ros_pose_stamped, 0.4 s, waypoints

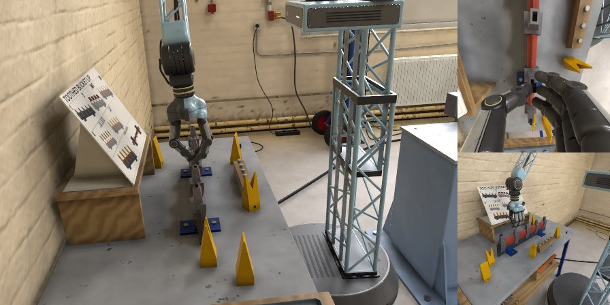R 519 392 213, -8 0 -100, -99 -7 8, 5, tips 0 -14 176, 30 9 177, 0 14 178, -30 6 177. Camera 425 1503 660, -1 -93 -37, -100 2 -4
pose: {position: {x: 0.5195, y: 0.3920, z: 0.2135}, orientation: {x: 0.730, y: -0.682, z: -0.030, w: 0.026}}
gripper: {position: 0.0047}
thumb: {thumb_x: 0.0000, thumb_y: -0.0139, thumb_z: 0.1757}
index: {index_x: 0.0303, index_y: 0.0093, index_z: 0.1769}
middle: {middle_x: 0.0000, middle_y: 0.0141, middle_z: 0.1782}
ring: {ring_x: -0.0303, ring_y: 0.0064, ring_z: 0.1772}

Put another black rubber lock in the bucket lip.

pose: {position: {x: 0.5202, y: 0.3919, z: 0.2025}, orientation: {x: 0.730, y: -0.682, z: -0.029, w: 0.025}}
gripper: {position: 0.0000}
thumb: {thumb_x: 0.0000, thumb_y: -0.0113, thumb_z: 0.1748}
index: {index_x: 0.0303, index_y: 0.0094, index_z: 0.1769}
middle: {middle_x: 0.0000, middle_y: 0.0108, middle_z: 0.1770}
ring: {ring_x: -0.0303, ring_y: 0.0065, ring_z: 0.1772}
